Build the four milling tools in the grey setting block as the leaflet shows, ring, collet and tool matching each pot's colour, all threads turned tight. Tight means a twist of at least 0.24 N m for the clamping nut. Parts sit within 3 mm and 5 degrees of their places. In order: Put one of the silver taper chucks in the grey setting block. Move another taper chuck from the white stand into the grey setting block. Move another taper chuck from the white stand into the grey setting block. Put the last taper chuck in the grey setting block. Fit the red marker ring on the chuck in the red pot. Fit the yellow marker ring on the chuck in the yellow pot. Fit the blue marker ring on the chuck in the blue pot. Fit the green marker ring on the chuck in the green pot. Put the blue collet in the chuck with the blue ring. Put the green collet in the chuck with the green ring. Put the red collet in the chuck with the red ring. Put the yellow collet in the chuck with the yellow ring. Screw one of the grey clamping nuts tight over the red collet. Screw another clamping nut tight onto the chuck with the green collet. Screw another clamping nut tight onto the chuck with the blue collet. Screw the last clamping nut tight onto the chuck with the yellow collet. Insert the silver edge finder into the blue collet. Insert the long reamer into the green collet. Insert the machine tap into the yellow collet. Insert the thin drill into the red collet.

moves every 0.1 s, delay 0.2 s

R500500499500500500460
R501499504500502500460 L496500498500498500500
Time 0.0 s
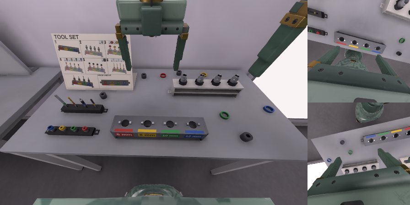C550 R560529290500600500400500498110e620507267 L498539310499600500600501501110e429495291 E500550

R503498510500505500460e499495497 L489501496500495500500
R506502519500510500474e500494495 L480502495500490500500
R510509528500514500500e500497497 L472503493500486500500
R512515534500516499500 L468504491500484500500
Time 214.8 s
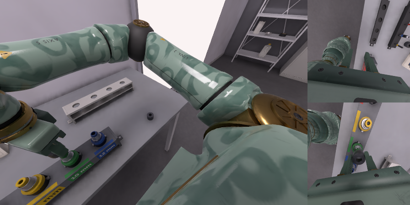C546 R435573274488599503402487518034e490522326 L392569195500600500432500573035e404543130 E454546

hold
R501499500500500500500
R501499499
hold
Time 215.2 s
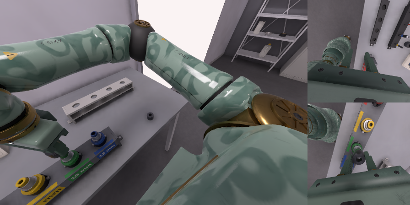C546 R435573275486599502402486511034e490523327 L392569195500600500432500573035e404543130 E454546

hold
R501499500
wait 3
R501506500
R501513500
R500514500
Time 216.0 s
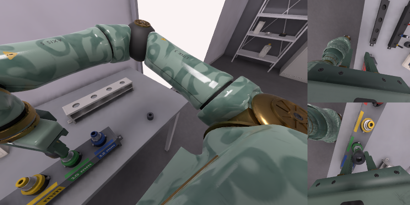C546 R435573274486599502402486511034e490523327 L392569195500600500432500573035e404543130 E454546

R500512500e499511502
R501509500
R501505500
R500502500
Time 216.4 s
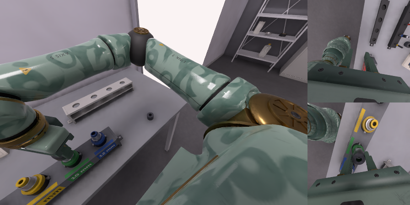C546 R435579275486599502402486511034e490527327 L392569195500600500432500573035e404543130 E454546

R499501500
R499500500
R499500500
R499501500499500496500
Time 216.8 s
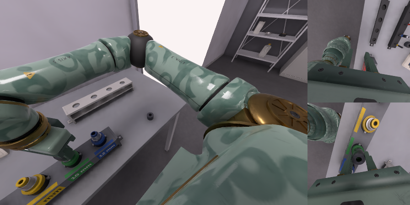C546 R434580275486599502402486511034e489528328 L392569195500600500432500573035e404543130 E454546

R500502500499500493500
R501502500499500492500
R501503500499500492500
R501503499
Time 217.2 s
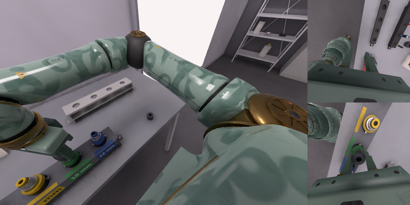C546 R434581275493600501401493511034e488528326 L392569195500600500432500573035e404543130 E454546

R501503499500500498500
hold
hold
R501501500500512500500
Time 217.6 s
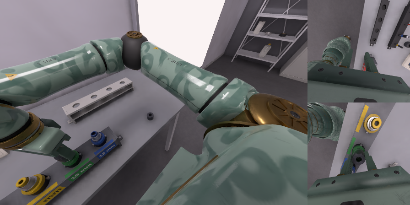C546 R434582275500600501401500512034e486528324 L392569195500600500432500573035e404543130 E454546

R501501500500526500500
R501501500500540501500
R501501500500550501500
R501501500499555501500e499516502
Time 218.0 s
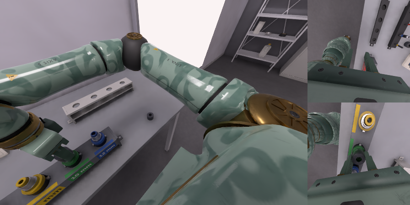C546 R434582275500600501407500536034e486529324 L392569195500600500432500573035e404543130 E454546

R501501500499555500500
R501501499500555500500
R501501499500556501500
R501501499500556501500e499517500
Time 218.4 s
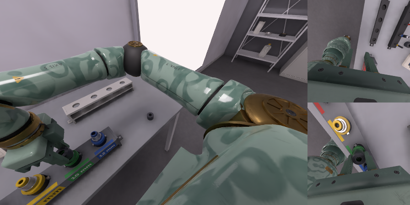C546 R434582275500600500451500587034e486534325 L392569195500600500432500573035e404543130 E454546

R501501499499556500500
R501501499499556500500
R501501499500555500500
R501501499500555500500
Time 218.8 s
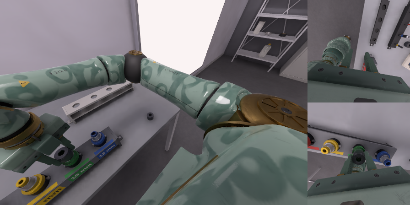C546 R434582275500600500539500592034e485539324 L392569195500600500432500573035e404543130 E454546

R501501499500555501500
R501501499500555501500e500507500
R501501499500555500500e500502500
R501501499500555500500e500501500
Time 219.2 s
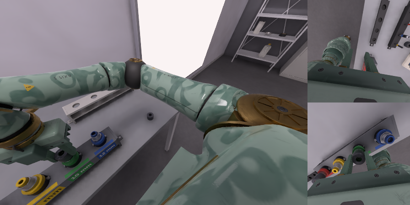C546 R434582275499600501594501535034e485545324 L392569195500600500432500573035e404543130 E454546

R501501499500555500500e500502500
R501501499500555500500e500503500
R501501499500553500500e500502500
R501501499500543500500
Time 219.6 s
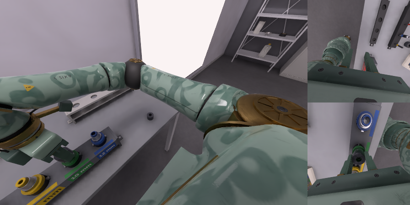C546 R434582275499600501590501456034e484545324 L392569195500600500432500573035e404543129 E454546

R501501499500530500513
R501501499500516500500
R501500500500506500500
hold
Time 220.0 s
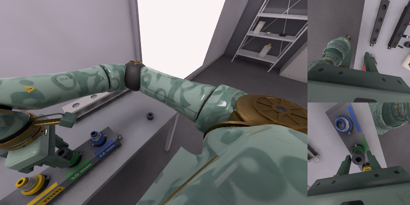C546 R434582275499600501556501417048e484546323 L392569195500600500432500573035e404543130 E454546

R500499500500498500500
R500500500500488500500
R501500500500475500500
R501500500500461500500
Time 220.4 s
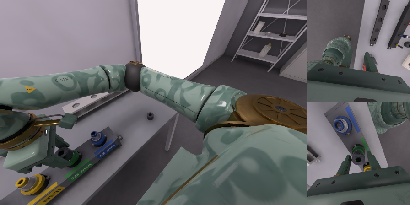C546 R434583275500600501555501416047e484547323 L392569195500600500432500573035e404543130 E454546

R500500500500450500500
R500499500500445500500
R500499500500445500500
R501499500500446500500
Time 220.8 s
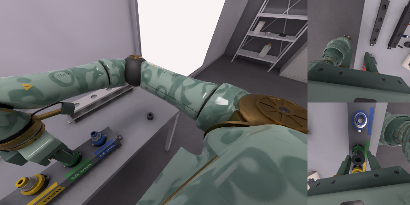C546 R434583275500600501593501464047e485542324 L392569195500600500432500573035e404543130 E454546

R501500500500445500500
R500500500500445500500
R500499500500445500500e501490500
R500499500500446500500
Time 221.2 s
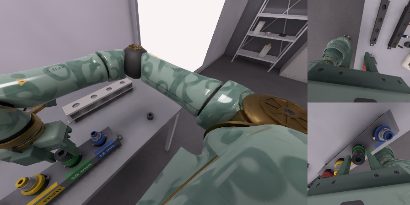C546 R434583275499600501594500533047e486536325 L392569195500600500432500573035e404543130 E454546

R501499500500446500500
R501499500500445500500
R501499500500445500500
R500500500500445500500
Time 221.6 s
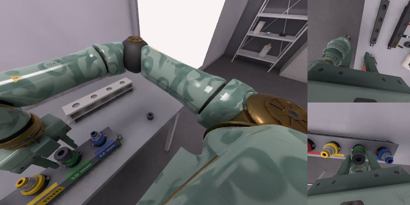C546 R434583275500600500531500595047e486531325 L392568195500600500432500573035e404543130 E454546

R500500500500445500500
R500499500500445500500e501494499
R501499499500446500500
R501500500500445500500
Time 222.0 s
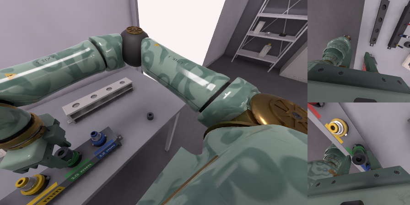C546 R434583275499600501452499587047e487526324 L392569195500600500432500573035e404543130 E454546

R500500500500444500500
R500499500500446500500
R501499500500445500500
R501499500500445500500
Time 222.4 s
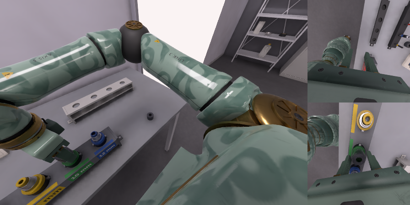C546 R434583275499600500403499524047e487523324 L392569195500600500432500573035e404543130 E454546

R500500500501445500500
R500499500501446500500e499495497
R500499499500445499500
R501500500500445499500
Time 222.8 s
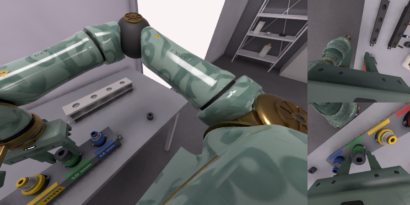C546 R434583275499600501416500446047e487519323 L392569195500600500432500573035e404543130 E454546

R501500500500447500500
R501499500500457500500
R500499500500470500500
R500500500500485500500
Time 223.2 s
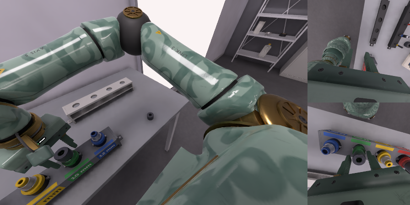C546 R434583275499600500478500402047e488517322 L392568195500600500432500573035e404543130 E454546

R500500500500495500500
hold
R501499500500500500460
R501499500500500500460
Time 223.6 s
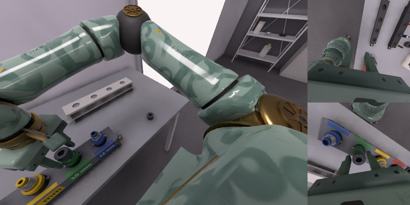C546 R434583275499600500498500400047e488516322 L392569195500600500432500573035e404543130 E454546

R501499500500501500460
R500500500500501500490
R500500500500500500490
R500500500501500500490
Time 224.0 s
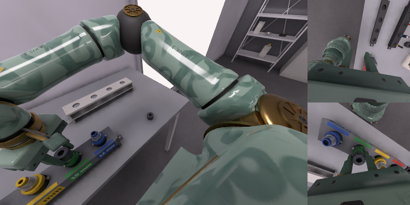C546 R434583275499600500498500400035e488516322 L392569195500600500432500573035e404543130 E454546

hold
hold
R500500500500500500500
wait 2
R500500500500512500500
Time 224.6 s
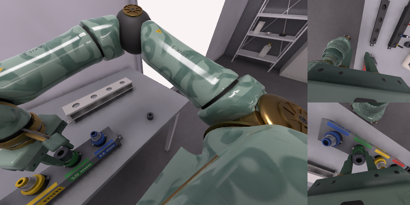C546 R434583275499600500498500400035e488516322 L392569195500600500432500573035e404543130 E454546

R500500500500526500500
R500500500500540500500
R500500500500550500500e499507502
R500500501500554500500
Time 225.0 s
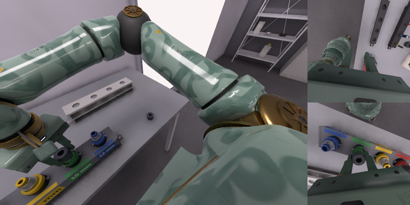C546 R434583274499600500473500404035e488516322 L392569195500600500432500573035e404543130 E454546

R501500501500554500500
R501500501500554500500
R501500501500554500500
R501500501500554500500
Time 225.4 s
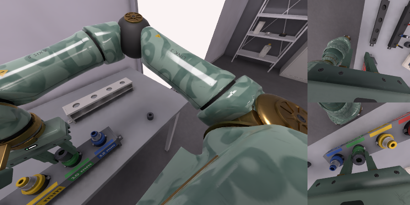C546 R434583275499600500413499451035e487519323 L392569195500600500432500573035e404543130 E454546

R501500501500554500500
R501500501500555500500
R501500501500555500500e499512503
R502500501500554500500
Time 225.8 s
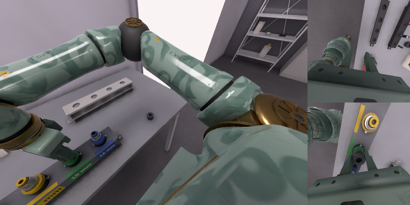C546 R434583275499600500405499530035e487521323 L392569195500600500432500573035e404543130 E454546

R502500500500554500500
R502500500500554500500
R502500500500555500500
R502500500499555500500
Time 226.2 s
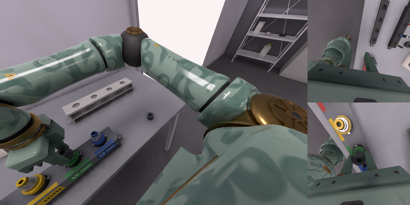C546 R434583275499600501455499589035e487526324 L392569195500600500432500573035e404543130 E454546

R502500500499555500500
R502500499500555500500
R502500499500554499500
R502500499499554500500
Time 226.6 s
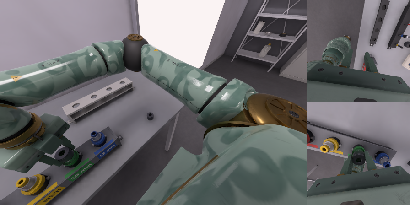C546 R434583275499600500524500597035e486530325 L392569195500600500432500573035e404543130 E454546

R502500499499554500500
R501500499500554500500e497516499
R501500499500554499500
R501500499499554500500
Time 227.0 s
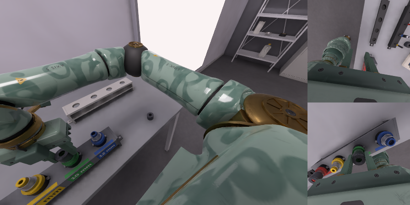C546 R434583275499600501591501541035e486534325 L392569195500600500432500573035e404543129 E454546

R501500499499554500500
R501499498500554500500
R501499498500552500500
R501499498500542500500
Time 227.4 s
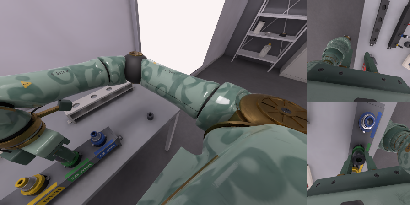C546 R434583275500600500592500462035e485540325 L392568195500600500432500573035e404543129 E454546

R501499499499530500512
R501499499499515500500
hold
hold
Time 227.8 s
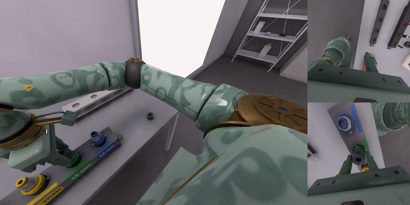C546 R434583275500600501561501421039e485544324 L392569195500600500432500573035e404543129 E454546

R500500500500498500500
R500500500500487500500
R500500500500474500500
R501500500500460500500
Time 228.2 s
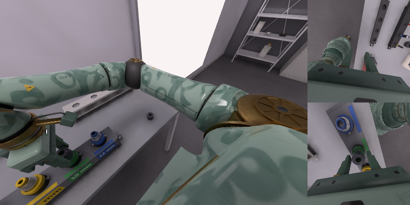C546 R434583275500600500560500420047e485545324 L392569195500600500432500573035e404543130 E454546

R501500500500451500500e502490502
R500499500500447500500
R500499500500445500500
R501500500500445500500
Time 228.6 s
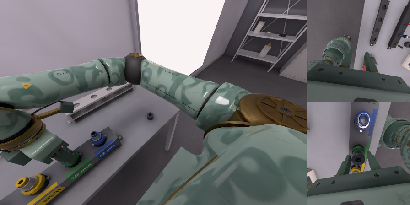C546 R434583275500600500592500461047e485541324 L392569195500600500432500573035e404543130 E454546

R501500500500445500500
R500499500500445500500
R500499500500445501500
R501499500500445500500e502493501
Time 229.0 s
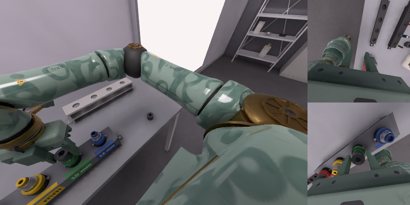C546 R434583275500600501587500549047e486535325 L392569195500600500432500573035e404543130 E454546

R501499500500445500500
R500499500500445500500
R500499500500445500500
R500500500500445500500
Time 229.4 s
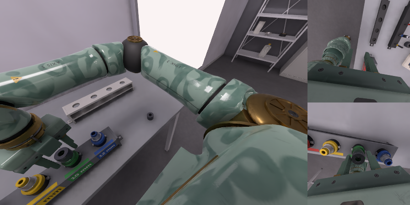C546 R434583275500600501524500597047e486531325 L392569195500600500432500573035e404543130 E454546

R500500500500445500500
R501499500500445500500
R501499499500445500500
R500499500500445500500
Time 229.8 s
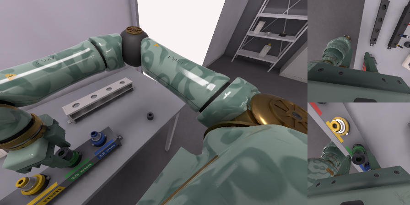C546 R434583275499600501445499584047e487525324 L392569195500600500432500573035e404543130 E454546

R500499500500445500500
R501499500500445500500e500497499
R501500500500446500500
R500500500500445499500
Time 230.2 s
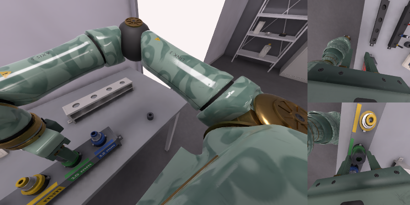C546 R434583275499600501402499517047e487521323 L392569195500600500432500573035e404543130 E454546

R500499500500446499500
R500499499500445500500
R501500500500445500500
R501500500500445500500
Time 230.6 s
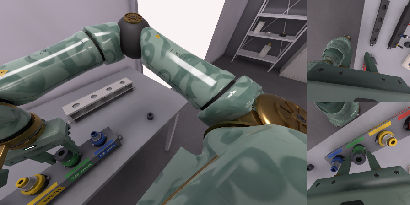C546 R434583275500600500420500441047e487519323 L392569195500600500432500573035e404543130 E454546

R500499500501447500500
R500499499501457500500
R501500500500470500500
R501500500500485500500
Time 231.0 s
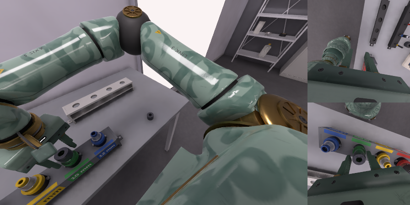C546 R434583275500600500477500403047e488516321 L392569195500600500432500573035e404543130 E454546

hold
R500499500
R500499500500500500460
R500499500500500500460
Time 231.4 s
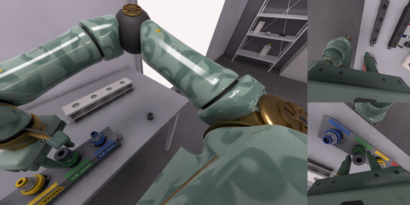C546 R434583275500600501505501400047e488516321 L392569195500600500432500573035e404543130 E454546

R501500500500500500465
hold
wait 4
R500500500499513500500
R500500500499527500500
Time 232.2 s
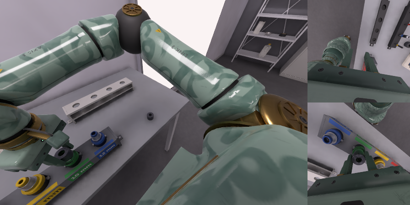C546 R434583275499600501506501400035e488516321 L392569195500600500432500573035e404543130 E454546

R500500500500540500500
R501500500500550500500e500507503
R501500500500554501500
R500499500499555501500
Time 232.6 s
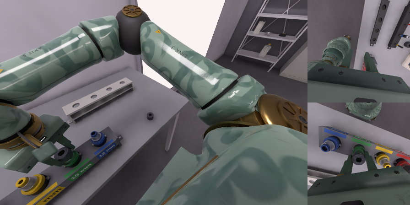C546 R434583275500600501471501404035e487516321 L392569195500600500432500573035e404543130 E454546

R500499500499555500500
R500499500500555500500
R501499500500556501500
R501499500500555501500
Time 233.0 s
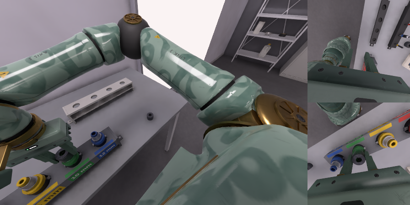C546 R434584275500600500411500455035e487520323 L392569195500600500432500573035e404543130 E454546

R501499500500555500500
R501499500500555500500
R501499500500556500500e499511503
R501499500500555500500
